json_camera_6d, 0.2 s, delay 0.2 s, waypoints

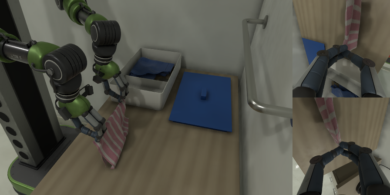R -143 111 630, 46 78 42, 83 -22 -51, 0, tips 0 -3 140, 12 5 144, -12 5 144. L -86 0 785, 44 82 36, -83 22 50, 0, tips 0 9 142, 12 7 142, -12 3 143. Base. Camera 574, -1 -81 -58
{"right": {"position": [-0.143, 0.111, 0.630], "rotation": [0.308, -0.585, 0.750, 0.832, -0.217, -0.510], "gripper": 0.000, "thumb": [0.000, -0.003, 0.140], "index": [0.012, 0.005, 0.144], "middle": [-0.012, 0.005, 0.144]}, "left": {"position": [-0.086, 0.000, 0.785], "rotation": [-0.333, 0.525, -0.783, -0.834, 0.222, 0.504], "gripper": 0.000, "thumb": [0.000, 0.009, 0.142], "index": [0.012, 0.007, 0.142], "middle": [-0.012, 0.003, 0.143]}, "base": [0.000, 0.000, 0.000]}

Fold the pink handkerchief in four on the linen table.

{"right": {"position": [-0.170, 0.126, 0.652], "rotation": [0.308, -0.584, 0.751, 0.837, -0.208, -0.506], "gripper": 0.000, "thumb": [0.000, 0.018, 0.127], "index": [0.012, -0.014, 0.133], "middle": [-0.012, -0.013, 0.133]}, "left": {"position": [-0.113, 0.014, 0.806], "rotation": [-0.333, 0.527, -0.782, -0.838, 0.214, 0.502], "gripper": 0.000, "thumb": [0.000, -0.016, 0.126], "index": [0.012, 0.024, 0.130], "middle": [-0.012, 0.022, 0.131]}, "base": [0.000, 0.000, 0.000]}
